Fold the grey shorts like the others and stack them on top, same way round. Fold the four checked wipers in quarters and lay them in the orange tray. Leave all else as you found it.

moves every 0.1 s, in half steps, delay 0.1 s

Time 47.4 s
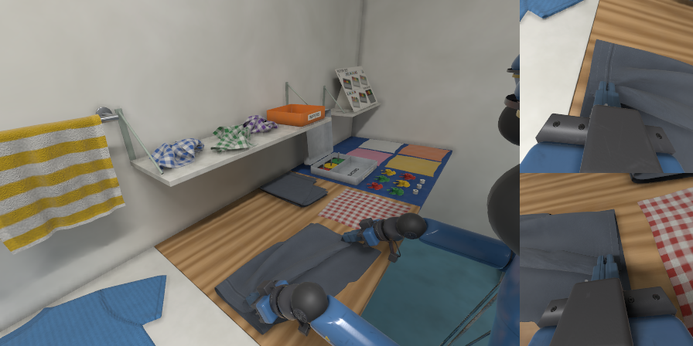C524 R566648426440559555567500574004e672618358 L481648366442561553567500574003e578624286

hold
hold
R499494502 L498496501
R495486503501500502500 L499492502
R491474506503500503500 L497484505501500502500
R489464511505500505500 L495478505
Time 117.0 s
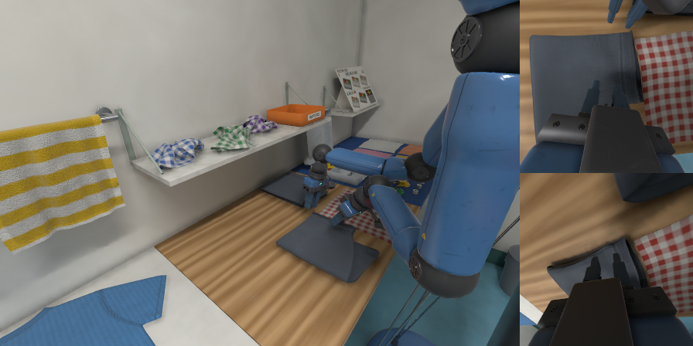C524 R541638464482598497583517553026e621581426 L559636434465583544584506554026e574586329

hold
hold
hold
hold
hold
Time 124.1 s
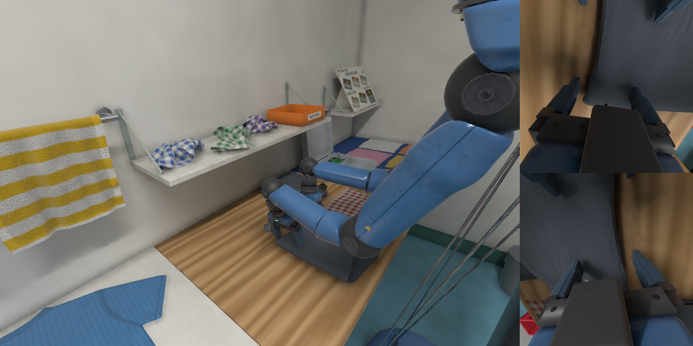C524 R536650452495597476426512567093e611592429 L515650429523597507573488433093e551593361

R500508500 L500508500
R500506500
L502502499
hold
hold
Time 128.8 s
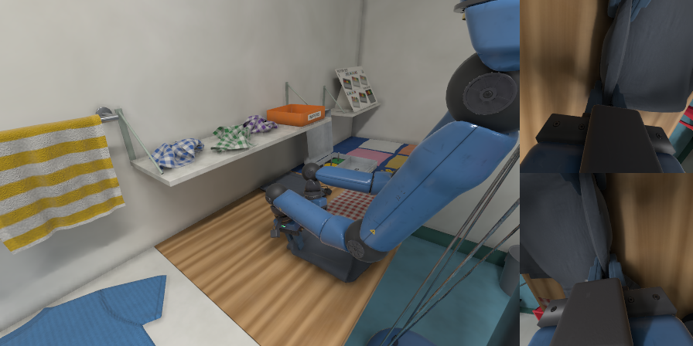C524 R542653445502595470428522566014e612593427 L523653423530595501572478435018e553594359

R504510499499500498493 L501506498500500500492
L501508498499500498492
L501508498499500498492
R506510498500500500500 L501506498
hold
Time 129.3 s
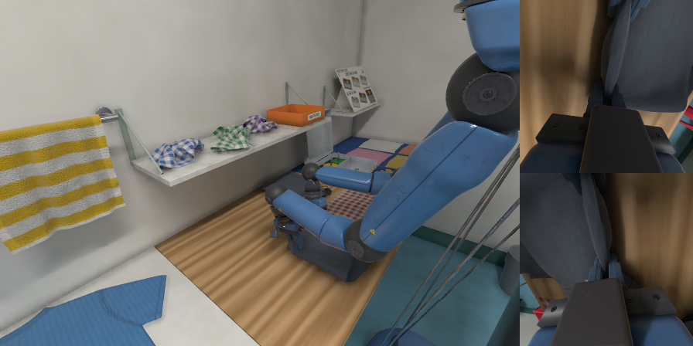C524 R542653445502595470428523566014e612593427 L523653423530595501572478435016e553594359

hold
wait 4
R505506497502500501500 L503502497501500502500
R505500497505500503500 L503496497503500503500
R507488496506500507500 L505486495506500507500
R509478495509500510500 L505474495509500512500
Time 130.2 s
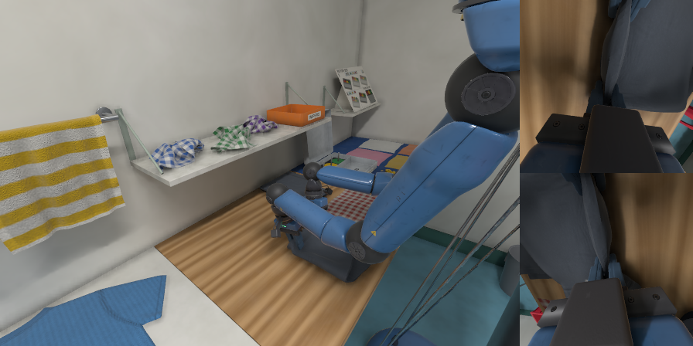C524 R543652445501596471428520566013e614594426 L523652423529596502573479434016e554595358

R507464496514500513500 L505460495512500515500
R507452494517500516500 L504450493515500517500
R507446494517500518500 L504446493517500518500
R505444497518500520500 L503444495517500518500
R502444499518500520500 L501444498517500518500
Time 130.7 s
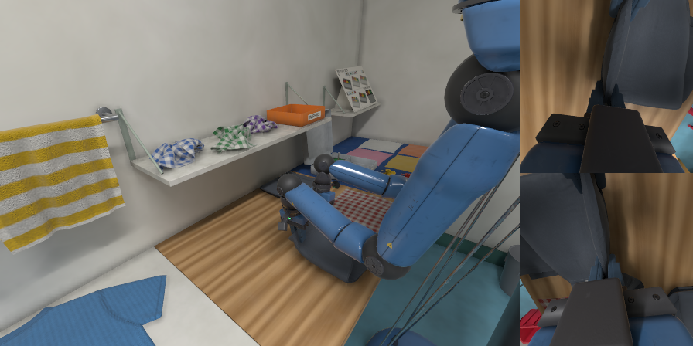C524 R544641443487598484426501568012e624598421 L524641422515598514574499433015e561599349

R502444499517500518500 L500444500518500520500
R501442502517500518500 L500442500518500520500
R499442502517498518500 L498442501517500518500
R497442503517500518500 L497442503517500518500
R495440505517500518500 L495440503515500519500
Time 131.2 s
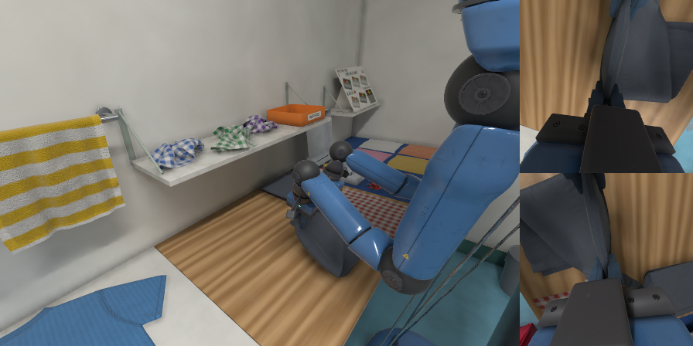C524 R545625443469595500428477565011e631600416 L524625421497595531572524435014e567601342

R493440506517500518500 L493440506515500517500
R492442508515500517500 L490442509515500517500
R490442511515500517500 L490442509517500516500
R490440511517500518500 L490440509517500518500
R490440509517500518500 L490440509515500519500
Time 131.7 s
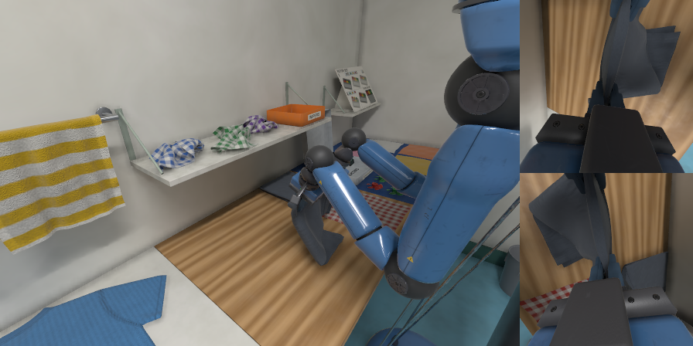C524 R542609445453587514434455560011e633601415 L522608423481587545566545440013e568601340

R490440509517500516500 L490440509515500517500
R490440509515500517500 L490440509517500516500
R490444509515500517500 L490444509515500517500
R492452508514500515500 L489452507512500515490
R493462506511500511500 L491462506511500511500
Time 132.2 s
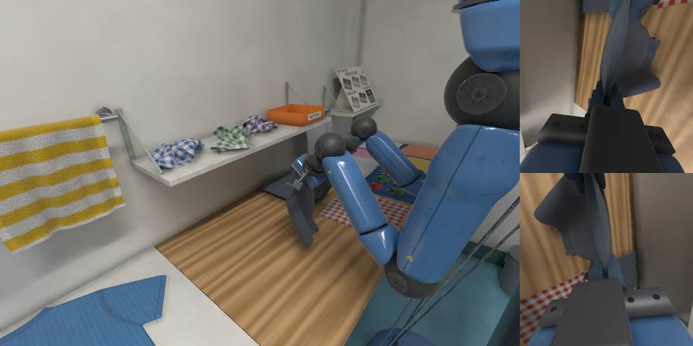C524 R539593448440575527443436552011e633601415 L520592426468575557557564448013e568601341

R497474505506500509500 L495474503508500508500
R499484504503500505500 L499484502
R501492502 L498492501501498502494
L498498501501498502494
L500500500500500500494
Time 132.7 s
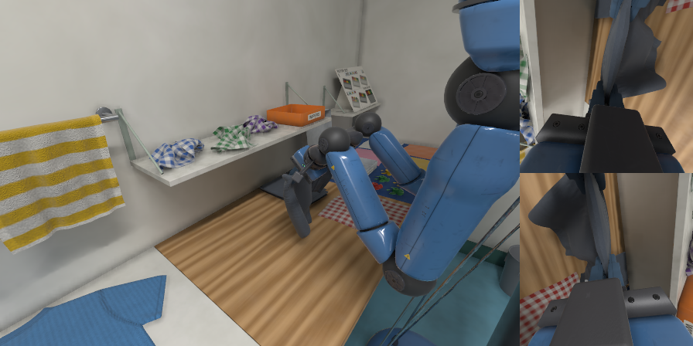C524 R538586449435569531447430548011e632600415 L518586427463570561553570452012e568601342

hold
hold
hold
hold
hold
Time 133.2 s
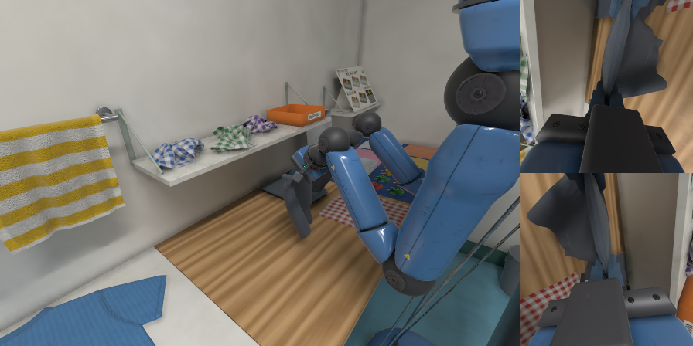C524 R538586449435570531447430548011e632600415 L518586427463570561553570452012e568601342

hold
hold
hold
hold
hold
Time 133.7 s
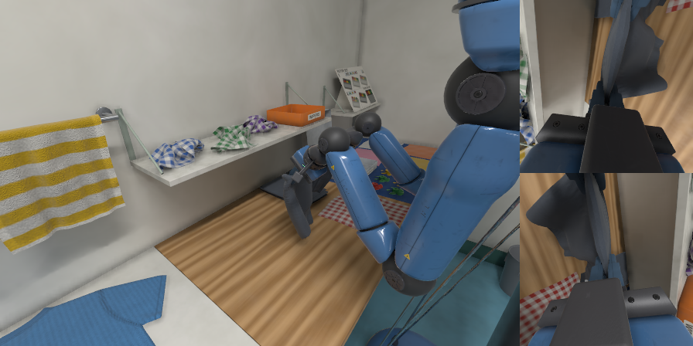C524 R538586449435570531447430548011e632600415 L518586427463570561553570452012e568601342

hold
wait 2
B500499500
B502491500
B505480500
L503498503501500502500 B507467500
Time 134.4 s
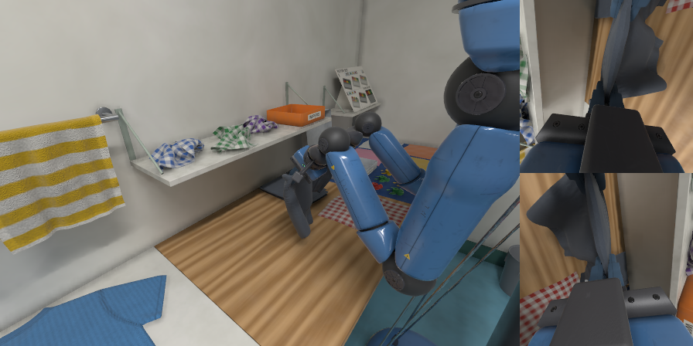C524 R539586450435570531447430548011e633600416 L519586428463570561553570452012e569601343

B509457499
R507500511 B511449499
B512443500
B512440500
B513439499
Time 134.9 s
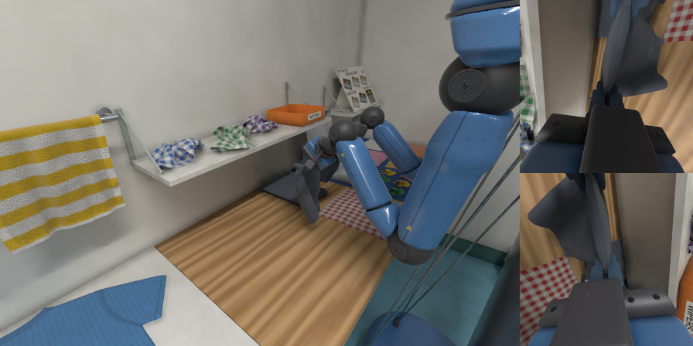C524 R552586472435570531447430548011e645600438 L532586451463569562552571452012e581601364

B513441499
B512445500
B510451500
B509459499
B507468499
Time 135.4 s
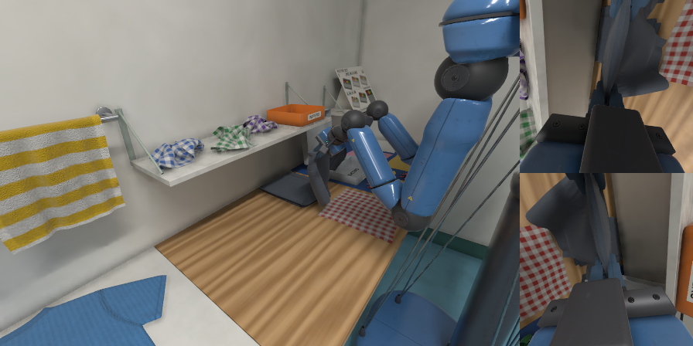C524 R569586501435570530448430548011e662600466 L548586480463569561552571452012e598601393

B504479500
B501491500
hold
hold
hold
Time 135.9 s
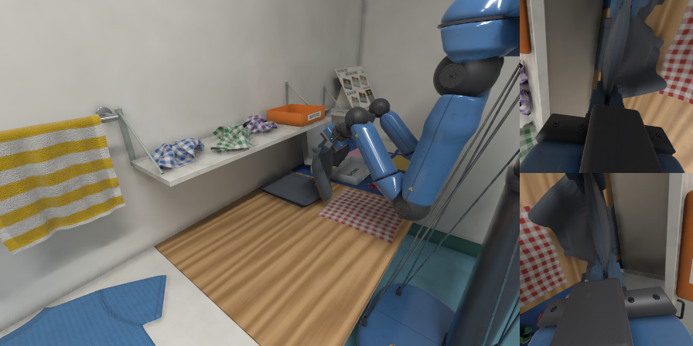C524 R574586510435570531448430548011e667600475 L554586488463569562552571452012e603601402

hold
hold
hold
hold
hold
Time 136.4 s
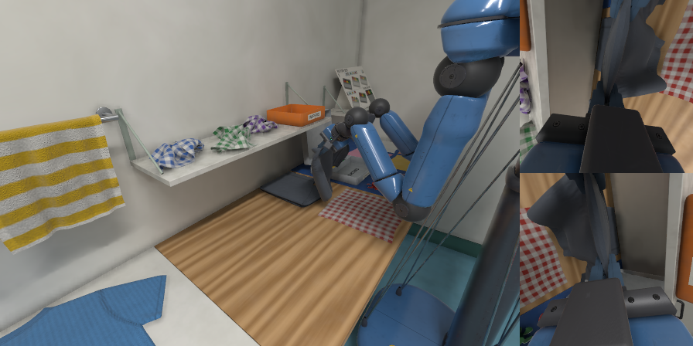C524 R574586510435570531448430548011e667600475 L554586488463569562552571452012e603601402

hold
hold
R501500502
R499502502 L501502502
R497506503502500501500 L496508501502500501500
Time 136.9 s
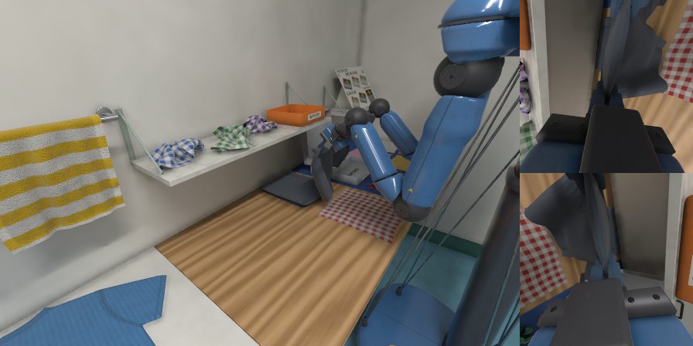C524 R574586509435570531448430548011e667600475 L553586488463569562552571452012e603601402

R493512504505500505500 L492514502505500503500
R489516505506500507500 L486520504505500505500
R484522510505500505500 L484526509505498505500
R480530518503500503500 L481532515503498505500
R479534522503500503500 L477534521503500503500
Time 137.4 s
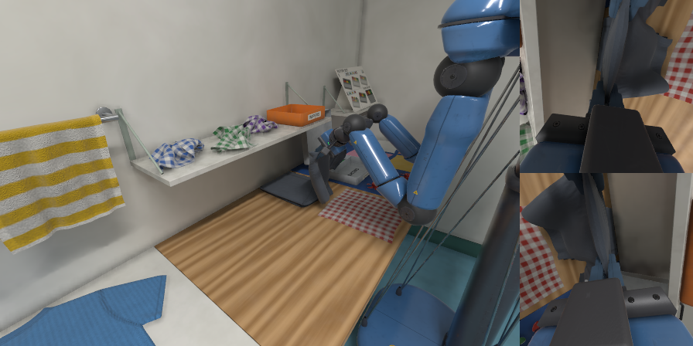C524 R571591511433566533450427546011e670601474 L551591489461566564550574455012e605601398

R478532525503500503500 L475534523
R476530525 L475532521501500502500
R473530524 L473530522
R473530524502500501500 L471528524502500501500
R474528526503500503500 L473528524
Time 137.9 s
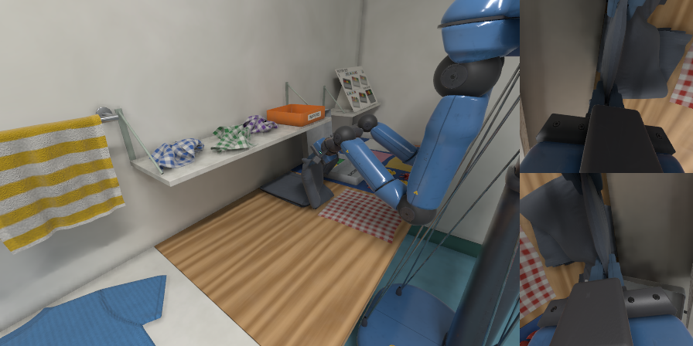C524 R564600518432565534451425545011e670601475 L544600496460565565549575455012e604601398

R474528526 L473528524501500502500
R474528526 L471528524
R476530525 L473530524
R476530525500500500500 L473530524
R476530525497500497500 L473530524498498499500
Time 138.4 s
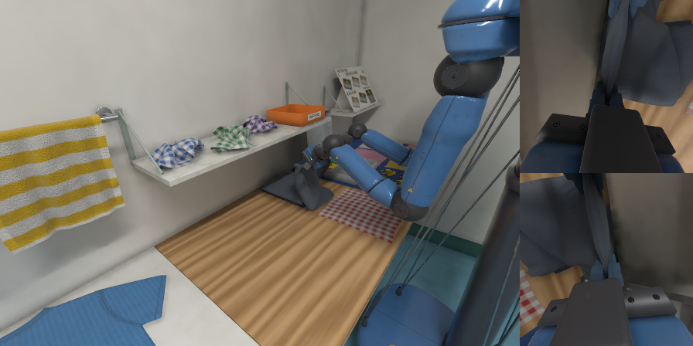C524 R555610525431564534452424544011e665600477 L536610503459564565548576456012e601600403

R475532523497500495500 L475532521497498495500
R475532523497500495500 L475532521497500495500
R475532523495500497500 L475534521495500495500
R478532525495500495500 L475532523495500495500
R478530525497500495500 L475530523495500495500
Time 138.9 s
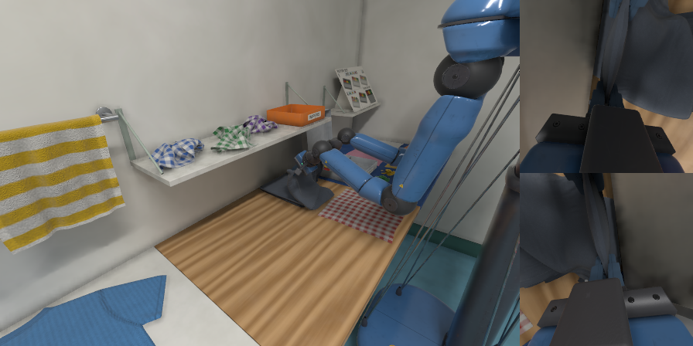C524 R549618531434568532449428547011e659598481 L529618509462567563551572454012e596599409

R476530525497500495500 L475530521495500495500
R476532525495500495500 L475530523497500495500
R474528526495500495500 L473530524497500495500
R474528526494500493500 L473528524494500493500
R474528526494500491500 L473528524492500492500
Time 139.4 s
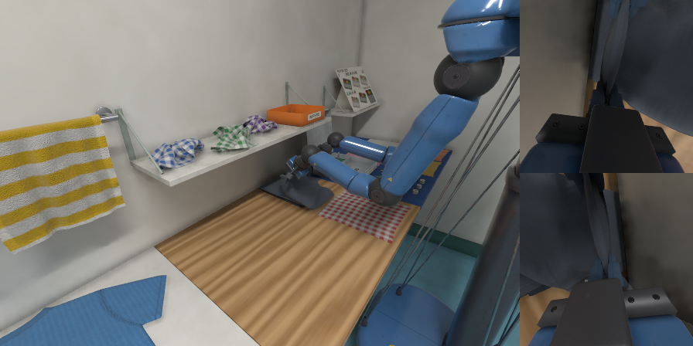C524 R542627538437572528445433550011e650595486 L522627516465572560555568451012e590596417

R474526526494500491500 L473526524492500492500
R474524526494502491500 L473524524492500492500
R474522526492502492500 L473522524494500491500
R477518523494500493500 L477518521494498493500
R482514517497500495500 L481514515495498495500
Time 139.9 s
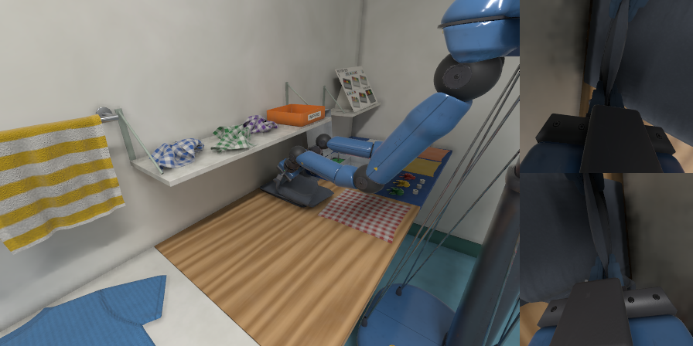C524 R534635545443579524440441554011e638587493 L514635523472579555560559446012e580589428

R490508511497500497500 L488508509
R494502508 L493502504499500498500
L498500501
hold
hold
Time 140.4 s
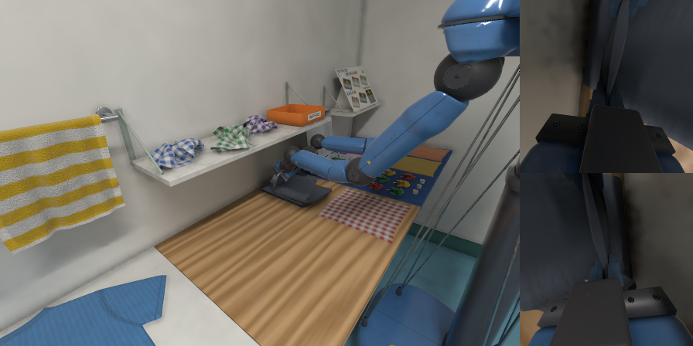C524 R531637547445581521439444556011e633583497 L511637525474581553562556445012e576585432

hold
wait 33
R501500502 L498500501498500501500
R499500502499500498500 L497500503
R495500505498500499500 L495502503498500499500
R494502508497500497500 L493504506497500497500
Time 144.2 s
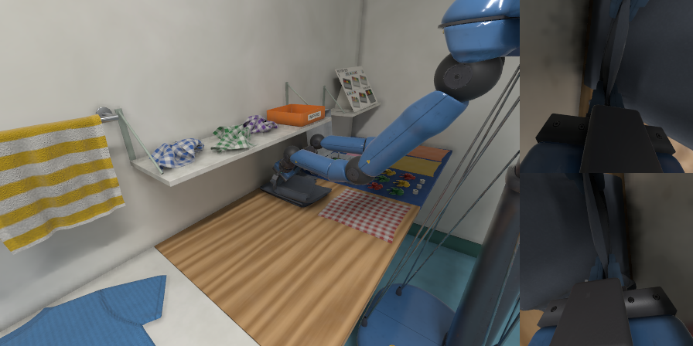C524 R530637548446581521438445556011e632582497 L511637526474581552562556444012e576584433

R490504509497500497500 L490504509497500497500
R489506511497500497500 L486506510497500495500
R489508511495500495500 L488508509497500495500
R490508511494500493500 L489506511495500495500
R492506510497500495500 L492506508495500495500
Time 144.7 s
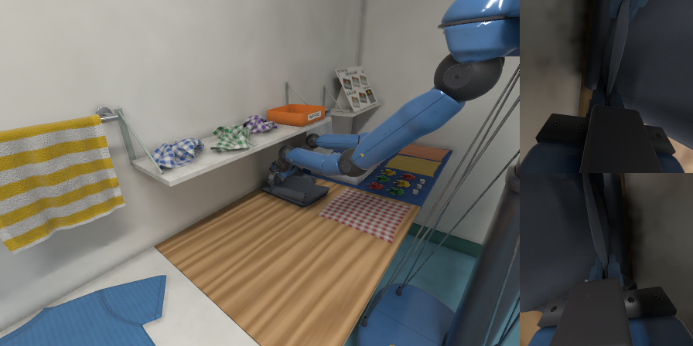C524 R527639550449584517436449558011e627576501 L508639528477584549564551442012e571579437

R494504508497502497500 L495506505497500495500
R497504505497502497500 L497506503497500497500
R499502502 L496502501
hold
hold
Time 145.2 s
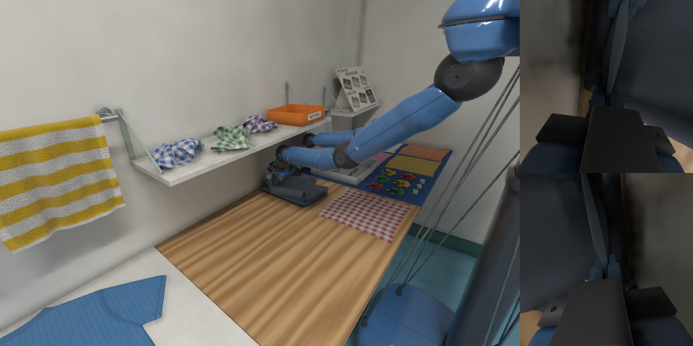C524 R526640552452586516435453560011e622570504 L506640530480586547565547441012e568573442

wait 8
Re502508499 L500498500e500506500
Re504518499 Le502516499
R500498500e505530497 Le501526498
Re505536497 Le501532498
Re505540497 Le501536498
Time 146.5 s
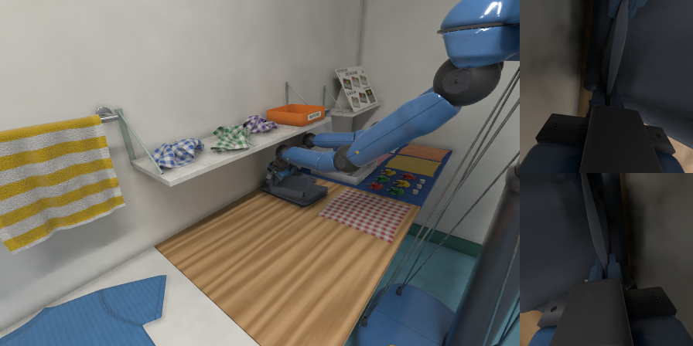C524 R526640552452586516435453560011e623574504 L506640530480586547565547441012e568577441

Re506542498 Le501538498
Re504542499 Le500540500
Re502542499 Le500538500
Re502540499 Le498536501
Re500538500 Le499534502
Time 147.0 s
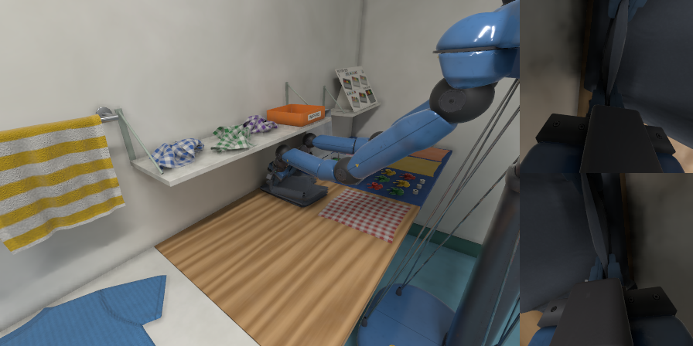C524 R526640552452586516435453560011e624585503 L506640530480586547565547441012e569587440

Re500536500 Le497534503
Re498536501 L498500501e497534503
R501500502e499534502 Le497532503
Re499526502 Le497524503
Re499516502 Le499514502
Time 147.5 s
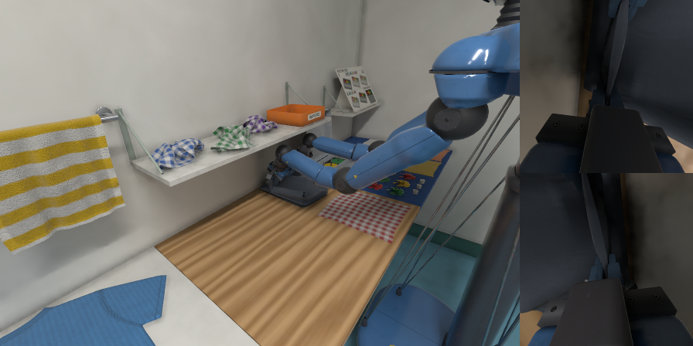C524 R526640552452586516435453559011e624595503 L506640530480586547565547441012e568597441

R502500499 L500502500
L500502500
hold
hold
R499500502 L498500501
R499500502499500498510 L498500501499500498510
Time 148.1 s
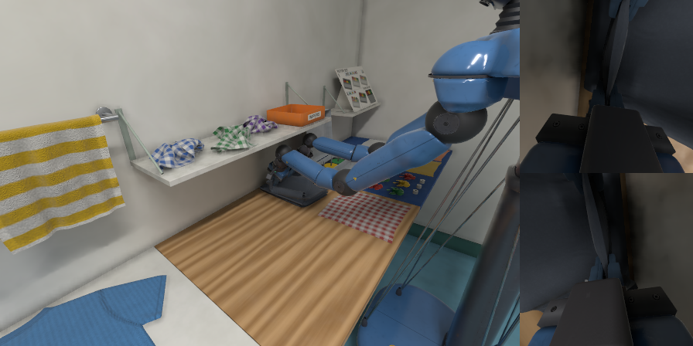C524 R526640552452586516435453559011e624597503 L506640530480586547565547441012e568599441

R497498505499500498505 L497498503499500498504
R495496505500500500524 L495496503498500501523
R494492508500500500500 L491494506
R491492506498500499532 L492492508499500498527
R489492507 L492490508
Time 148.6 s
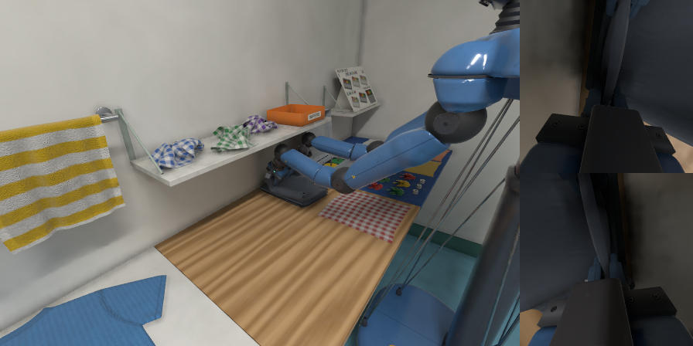C524 R525640553453587515434454560016e622595504 L505640531480587546565546440022e567597442

R490492509499500498540 L492492508498500499524
R492492508499500498534 L490492509
R491492506498500499526 L492494508499500498507
R493496506 L493494506
R495496505 L495496503499500498503
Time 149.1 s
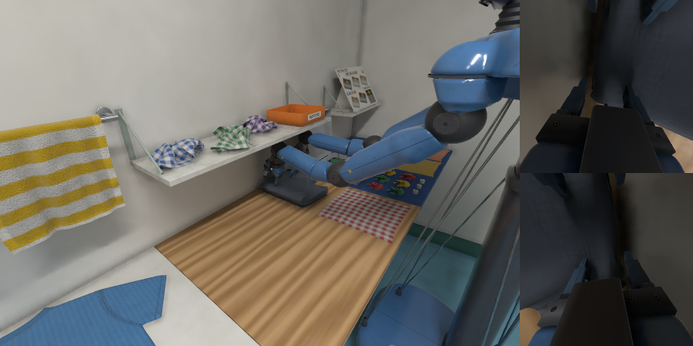C524 R522638555454588514434456561068e619589507 L502638533482588545566545440067e564592445

R497496503 L495496503
hold
R498498501
R500498500500500500503
hold
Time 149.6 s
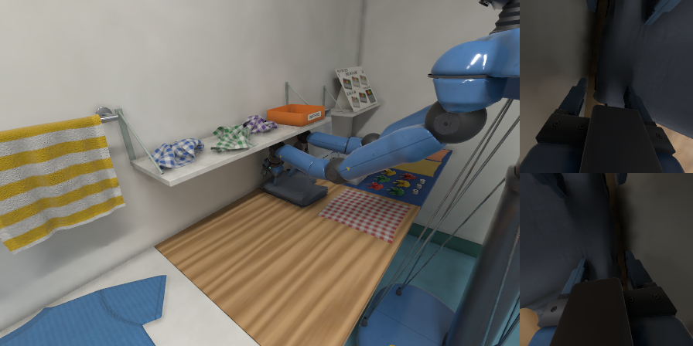C524 R521637556454588513434456561068e617587508 L501637534483588545567544440070e563590446

R500500500
hold
hold
hold
R501498498502500501500 L500498500501500502497
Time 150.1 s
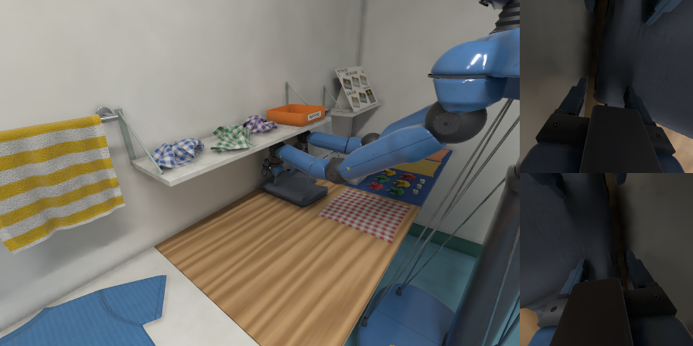C524 R521637556454588513434456561071e617587508 L501637534483588545567544440070e563590446

R501496498505500503492 L502496499503500505492
R503494497506500509500 L503492497508500508500
R507490494509500512483 L507490494511500511483
R512488491515500517500 L510488491515500517500
R515486486520500520487 L517486487518500520488
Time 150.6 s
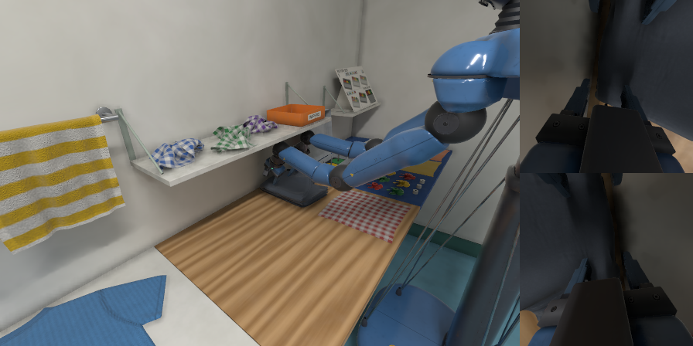C524 R522635555448583519437447557055e621593505 L502635533476583551563553443054e566595443

R525484477518500520500 L525484477518500520500
R533482470517500518497 L530482467517500518500
R540484464514500515500 L535484460514500515500
R545486461511500511497 L537486453511500511495
R545488461509500510500 L536488451509500510500
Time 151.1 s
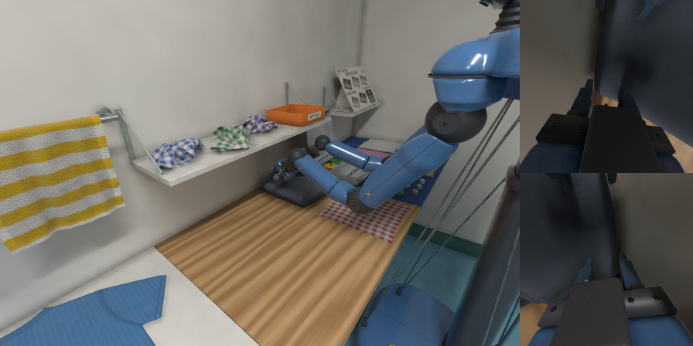C524 R531631548435569531448429548042e636610495 L510631525463569562552571452042e578611430

R546488463509500510500 L535488451509498510500
R546486463507502511500 L535486451510496508500
R544486465501506510500 L533486452511494501500
R542484470492512508500 L529486453509488494500
R540484473483516507497 L523484456508484483497
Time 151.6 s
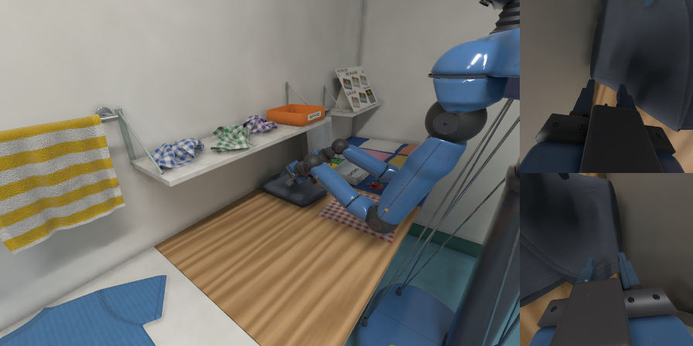C524 R544627537430561537457423546042e652620485 L520627511457561567550577462042e590621415

R539486475479520506500 L522484457509482479500
R537486477479520506500 L520484457507480479500
R538484479479520506500 L518484460507480479500
R537482482477520506500 L519484462508480477500
R533484483479520506500 L515484465506480478500
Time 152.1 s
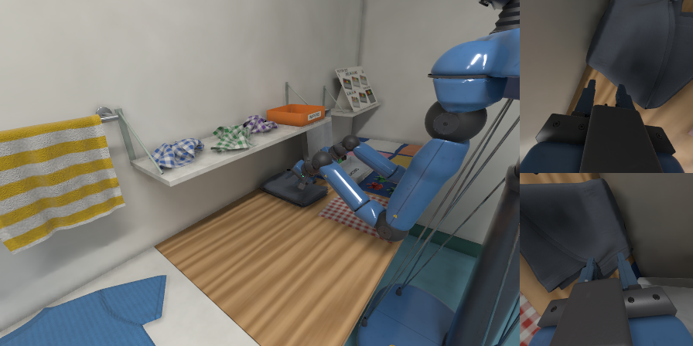C524 R555622531433564537472432568039e658622481 L526623499457564564570568479039e595623408

R529486484478520504500 L514486467505480480500
R527486486478520502500 L512486468503480479500
R527486486480520501500 L513486470503480479500
R527486486479520499500 L513486472503480479500
R525488487477520500500 L513488472503480479500
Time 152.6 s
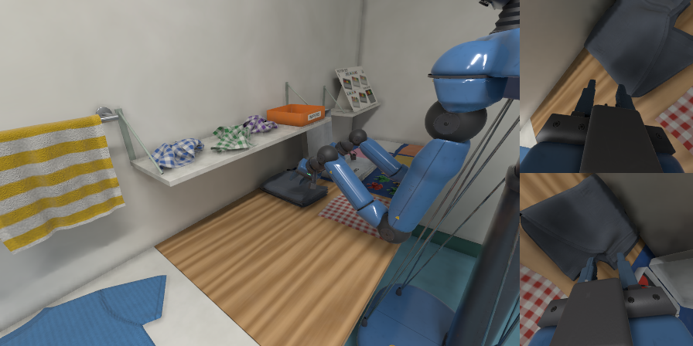C524 R564618527438570536489447584039e660623480 L530619490459570558585552497039e596624406

R524486487477520500500 L510486475503480479500
R524486489479520499500 L510488477501480479500
R520488490479520499500 L508488477501480479500
R518490491479518499500 L507488479501480479500
R515490494484516500500 L506490484502484483500
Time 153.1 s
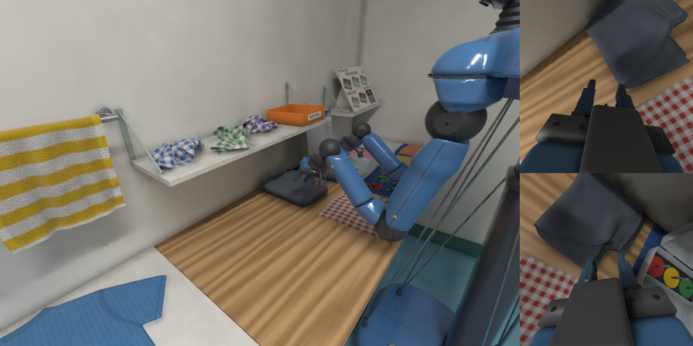C524 R570615524445577531506466594039e658622481 L533615483463577552593534516039e594623407

R509492495487512499500 L505492488501488487500
R505494497492508500500 L502494493501492489500
R504496499494506500500 L501496496500496494500
L501500498499498498500
R502500499500500500500
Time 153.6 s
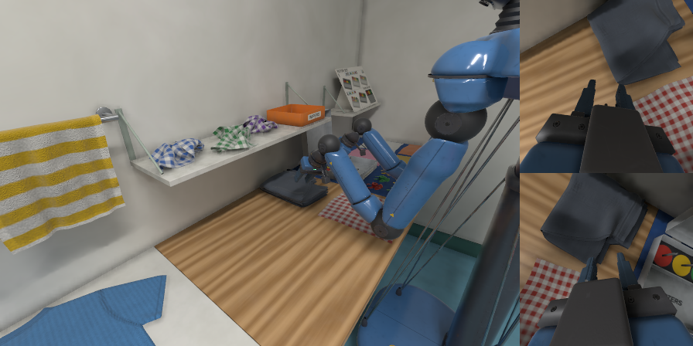C524 R572613523448580529515476596039e656622482 L534613480466580550594524524039e592623409

hold
hold
R498502499
R493504498498502501496
R488508495495504503500
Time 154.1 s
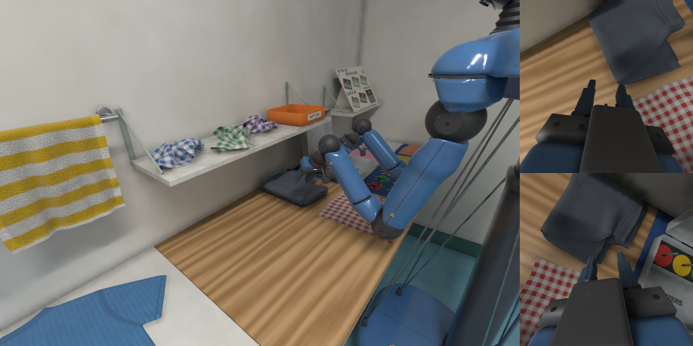C524 R572614522448580529515476596039e656622482 L534614480466580549594524524039e592623409

R485512492493506504490
R478516489491508505500 L500498500
R474518488489510507492
R470522489489512507500
R468522490488512508493
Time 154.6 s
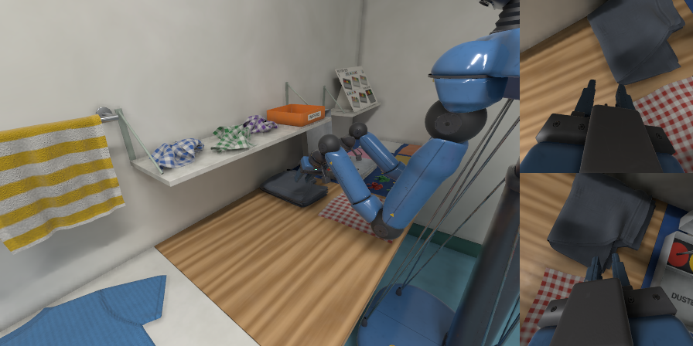C524 R566618520446580526524485596023e655622481 L534613480466580549594524524039e592623409

R469522492488512508500
R470522496488512508493
R468522498486512508500
R469522500484514509493
R471522506486514508500
